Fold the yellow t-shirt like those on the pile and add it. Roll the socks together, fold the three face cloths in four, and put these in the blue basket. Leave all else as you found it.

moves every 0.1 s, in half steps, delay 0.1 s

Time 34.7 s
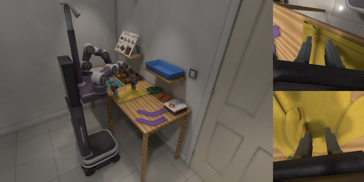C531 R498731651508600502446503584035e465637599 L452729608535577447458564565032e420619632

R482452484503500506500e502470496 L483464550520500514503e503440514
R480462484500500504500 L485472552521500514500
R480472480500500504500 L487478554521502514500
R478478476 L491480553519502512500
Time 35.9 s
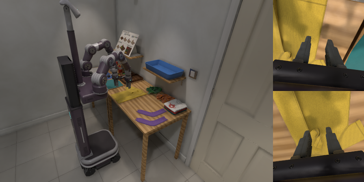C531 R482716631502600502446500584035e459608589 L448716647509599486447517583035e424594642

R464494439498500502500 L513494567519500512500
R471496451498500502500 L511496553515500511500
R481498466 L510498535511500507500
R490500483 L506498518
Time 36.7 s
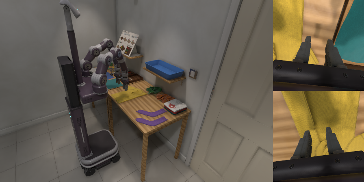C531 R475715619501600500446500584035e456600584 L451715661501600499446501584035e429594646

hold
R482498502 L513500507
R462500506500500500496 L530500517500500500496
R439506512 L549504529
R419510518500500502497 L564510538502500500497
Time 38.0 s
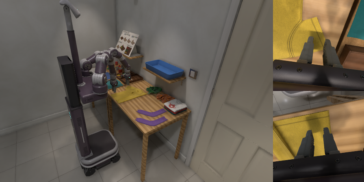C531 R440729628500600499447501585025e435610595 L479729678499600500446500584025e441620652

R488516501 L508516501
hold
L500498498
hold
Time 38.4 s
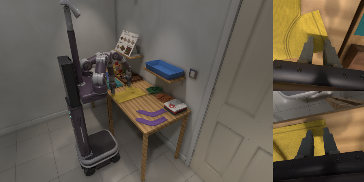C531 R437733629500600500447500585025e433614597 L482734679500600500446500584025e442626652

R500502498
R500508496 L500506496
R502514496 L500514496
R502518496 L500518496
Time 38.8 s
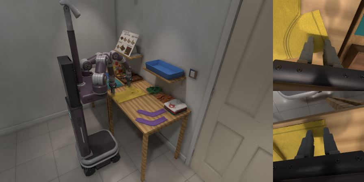C531 R437734629500600500447500585025e434615597 L482734679500600500446500584025e443626652

R502518496 L498516496
R502510496 L500508498
R500502498
hold
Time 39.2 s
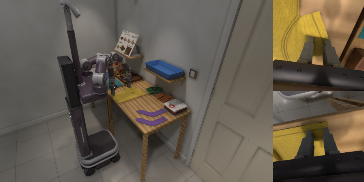C531 R438738628500600500447500585025e434618598 L482738679500600500446500584025e443630652

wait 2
R500500498 L498500498
R500502498 L498502498
R500504498 L500504498
R500504498 L500504496
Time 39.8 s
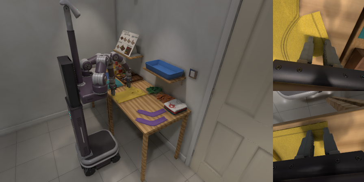C531 R438739628500600500447500585025e434618598 L482738679500600500446500584025e443630653

R500504498
R500504498
hold
hold
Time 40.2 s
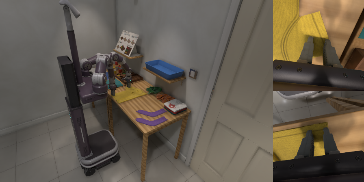C531 R438740628500600500447500585025e434619598 L482738679500600501446500584025e443630652

hold
R500502498
hold
R502502496 L500504496
R503504494500498500496 L501504494498500500495
R503504492 L503504492
R503502492500500502495 L503504492500500500490
R503504492 L501502492
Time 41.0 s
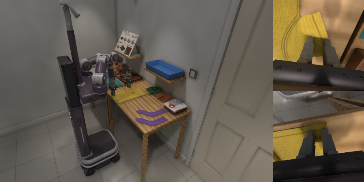C531 R438740628500600500446500584021e435619598 L482738679500600500446500584025e443631652

R503504492500500500496 L501502492500500498490
L501504492500500498491
R501504490500500500497 L501504492498500500493
R503504490 L501502492
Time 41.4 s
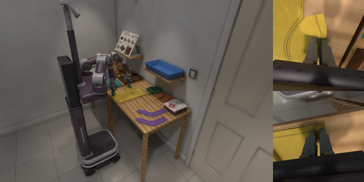C531 R439740627499600500446499584012e435619598 L483738678501600501446500584011e443630652

R503504490498500500495 L501504492500500500495
L501504494
hold
hold
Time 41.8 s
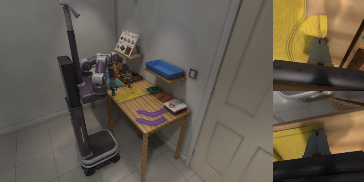C531 R439740626499600500446499584005e435619597 L483738677500600500446500584002e444630651

R499504494500500500500
hold
L500502496
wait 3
R501502494500500500500 L499494494
R501498494502500502500 L501482492
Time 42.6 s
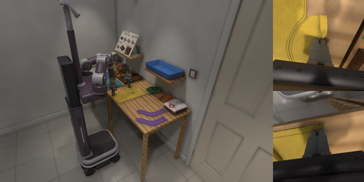C531 R439740626499600501446499584005e435619597 L483738677500600500446500584002e444630651

R501490492504500504500 L507464487502500500500
R501484492507500505500 L512450481504500502500
R503482490511500507500 L515450472506500501500
R505482489515500509500 L519454468506500501500
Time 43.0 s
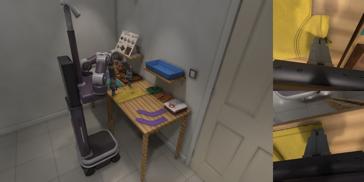C531 R440737625496600505447494584005e437616596 L485731674500600502446498584002e444624649

R509484489517500508500 L521462464506500501500
R509486487517500510500 L524468459506500501500
R507488487517500510500 L524474459506502501500
R505488487517498510500 L524478459508502501500
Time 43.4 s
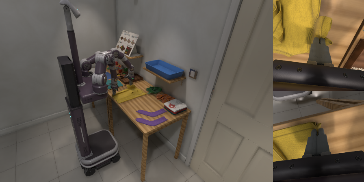C531 R441734623489598517448480583004e440614586 L490723666499600507446494584002e446617642

R505490487517498510500 L522482462508500499500
R507492487517500512500 L522486462508500499500
R507496487515500513500e512514459 L522490462506502501500
R505498487515500511500e516508474 L522494462506500501500
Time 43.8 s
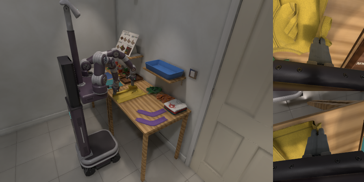C531 R443733621481594530450465579004e442618573 L496720658499599513447488584002e448615634

R505498487517500510500e519504484 L522498462508500501500
R505498487517500510500e523506488 L522500462508502499500
R507498489517500510500e523506492 L520504462506502499500
R507500487517500510500e525508493 L522506462506500499500
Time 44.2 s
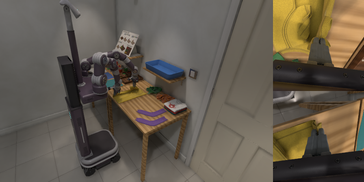C531 R444732618474588541453452574004e445619568 L501720649499598519448483583002e451616627

R507500487517500510500e525512493 L524508461508500501500
R505502487517500510500 L522514460508500501500
R505504489517498510500 L520522462508500499500
R505508489517498510500e532522501 L521528466508502499500
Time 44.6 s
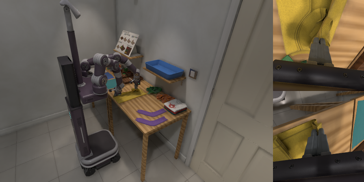C531 R446733616467579551458439567004e451621566 L506722641498597524447478582002e454622620

R503512492513500509500 L515538470506502499500
R504512496511502505500 L512544479504500500500
R502512496506500503500e519518504 L507536487
R498508496504500502500 L501524492
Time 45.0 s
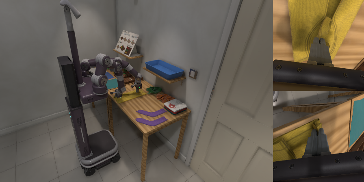C531 R447735614463572559461431561004e456627565 L510731635497596528448474581002e456632615

R498504498 L500512496
hold
hold
hold
L498498500502500500500
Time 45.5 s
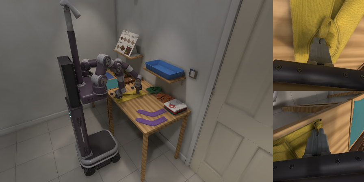C531 R447736614462571559461430560004e457628566 L510733635498596528448475581002e457636614

R498498502
hold
hold
hold
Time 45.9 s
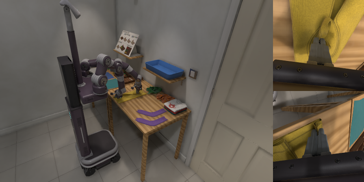C531 R447736614462571559461430560004e457628566 L510733635498596529448474581002e457636614

R500492496500500502517 L503502492498500500517
R505486489500500502521e512486499 L512504479496500498521
R519488470500500500500 L524502459491500493500
R529494451 L533498444485502489500
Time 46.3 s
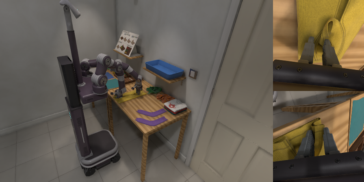C531 R448734613462571559462430560025e458627566 L512734631499596527447477582023e457638613

R531496449496496496500 L522494458485506489500
R530494455491490491500 L504488480487510491503
R526488461487488487500 L490478497489512495500
R523482468485486487503e527456509 L482470502492514497500e499474508
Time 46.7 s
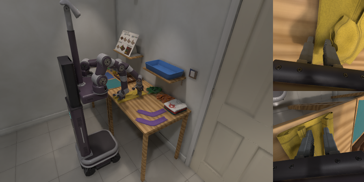C531 R455733602462575555457433561025e464623560 L516733624506598517451488586026e457636612

R521478472483486488500 L478466504492514497500
R521476474483484488500 L475462507492514497503
R520474476485484487500 L471462509492514497500
R518474478485486487500 L471464509494514497500
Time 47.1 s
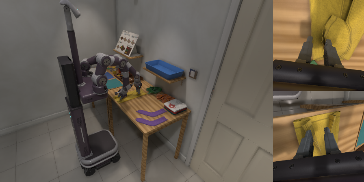C531 R460728596464583542444445562028e467614561 L511726625510599510461495592029e454625614

R516478480485486487500 L469470509494514497500
R514480482485484487500 L469476507494514499500
R512484483489482489503 L469484507496516500500
R511486485495480488500 L467488507498520500500
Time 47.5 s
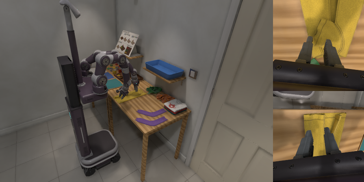C531 R464724592468590530433457560028e467606562 L505720627514599505471500596029e450614618

R509488487497478488500 L465490508498522500500
R509486487499478488500 L463490508500522500500
R509486487499480490500 L463490510500522500500
R511488487499480490500 L461490508500522502500
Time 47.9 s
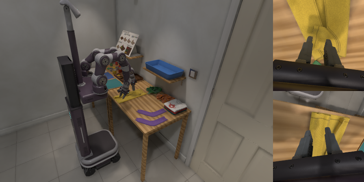C531 R467721589472593524421463549031e466602561 L498718629514599502487500599029e446608620

R509488489497478490500 L459492508500520502500
R507488489497478490500 L455492511500520500500
R507488489499480488500 L453492511500522500500
R507490489499480488500 L451494511500522500500
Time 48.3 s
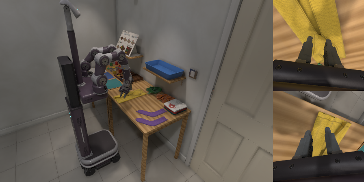C531 R469719586475595518412470536031e465598561 L489717631514599499504500600029e442603622

R507490489499478490500 L451494509500522500500
R507490491499478490500 L449494511500522502500
R507492491497480488500 L447494511500522502500
R505492493497480490500 L445496512500520502500
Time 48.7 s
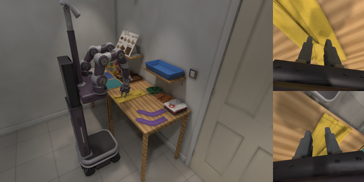C531 R471717584480597514405478521031e464596560 L478716633514599497521500598029e437599625

R503492494499480490500 L443496512500522500500
R503494494499480488500 L441496512500522500500
R504496496499478488500 L439496510500522502500
R502496498499480490500 L441498510500520502500
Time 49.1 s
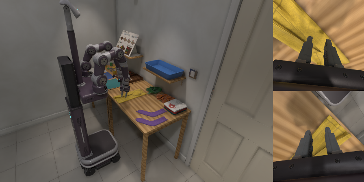C531 R472715583487599510401486506031e462594560 L466715636513599495536500593029e431596628

R500498498499484492500 L453500509500516500500
R500498498499490494500 L468500505500510500500
L484498502500506502500
hold
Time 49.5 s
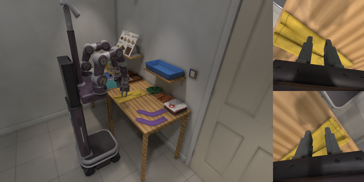C531 R473715583491599509401491496031e461593561 L457715638513599493546500589029e424595630

R500500498
hold
hold
hold
R496498500500496500500 L495500494500504500500
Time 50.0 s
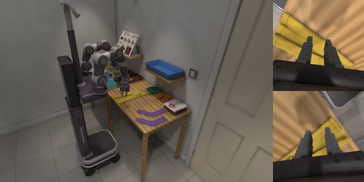C531 R473715582491599509401491496031e461593561 L457715638512599493547500588029e425594630

R494500505502490500500 L491500489500508500500
R493500509502484498500 L486500479500514500500
R491502511504478496500 L483500472500522498500
R487504513504476496500 L483504468500524498500
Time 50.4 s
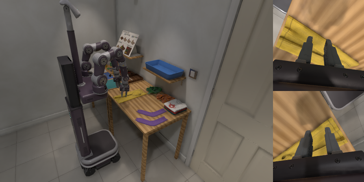C531 R472716584491599509401492487031e460593562 L455715634511599492554500584029e424594629

R487506513504476496500 L483506468500524500500
R487510513504476498500 L483510468500524500500
R487512513504476498500 L485512469500524500500
R487514513504476496500 L485512469500524500500
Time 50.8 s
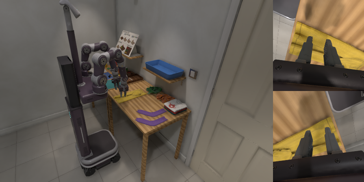C531 R469718587491599510405495468031e458595563 L452717627510599491568500573029e422596625

R485516514504476496500 L487514469500524500500
R483518514504476498500 L487518469500524500500
R485522514506478497500 L487520471500524500500
R481532510504484498500 L487530471500516500500
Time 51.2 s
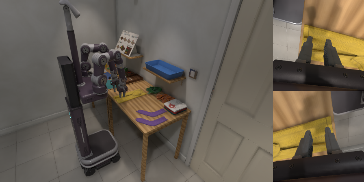C531 R467722590492599511413498451031e456599565 L449721621508599489581500559029e421599621

R477542508502490498500 L489542471500508500500
R480540504 L492540479
R484528502 L495528486
R492514499 L497514492
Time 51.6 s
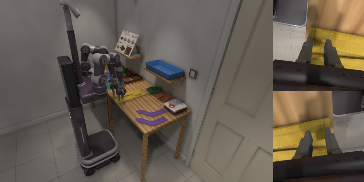C531 R462731592492599511416499446031e454607567 L447730616507599489584500554029e422606618

L498504496
R498498500
R498498500
hold
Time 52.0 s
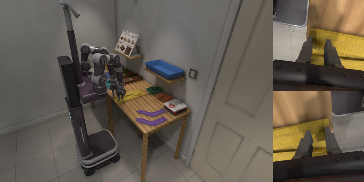C531 R462732592492599511416500446031e453609567 L447731615507599489584500554029e422608617

R500504500 L498502500
R498510500 L498508500
R496518502 L498518500
R496522502 L498524500498502498500
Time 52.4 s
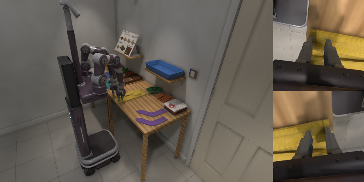C531 R462734592492599511416500446031e453610567 L447733615507599489584500554029e422609618

R498520502 L498520500
R498512502502502500497 L498510500500500500500
R498504500502502500496
R498500498500500500509 L500500498
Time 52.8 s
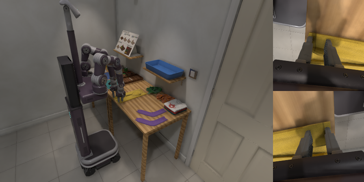C531 R461738593492599512415500447027e453614568 L447736616507599488584500554029e421614618

hold
hold
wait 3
R500502500 L498502498
R500504500
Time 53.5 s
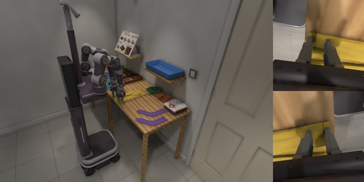C531 R461738593492599512415500447030e453615568 L447737615508599488584500554029e422614618

R498504500 L500502500
L500504500
R498502500
L498502498
